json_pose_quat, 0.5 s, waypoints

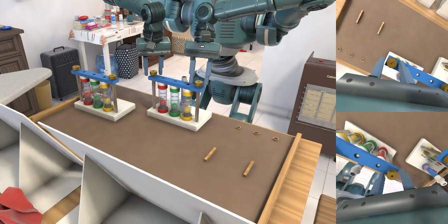R 413 -89 189, -12 -12 -99, 70 -72 0, 41. L 411 95 194, 33 9 -94, 25 -97 0, 39. Base. Camera 1152 466 526, -73 -49 -48, -55 83 0
{"right": {"position": [0.413, -0.089, 0.189], "rotation": [0.033, 0.923, 0.376, -0.077], "gripper": 0.041}, "left": {"position": [0.411, 0.095, 0.194], "rotation": [0.023, -0.977, -0.123, -0.173], "gripper": 0.039}, "base": [0.000, 0.000, 0.000]}

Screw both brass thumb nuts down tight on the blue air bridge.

{"right": {"position": [0.413, -0.089, 0.190], "rotation": [0.023, 0.925, 0.377, -0.048]}, "left": {"position": [0.411, 0.095, 0.193], "rotation": [0.018, -0.984, -0.120, -0.132], "gripper": 0.041}}
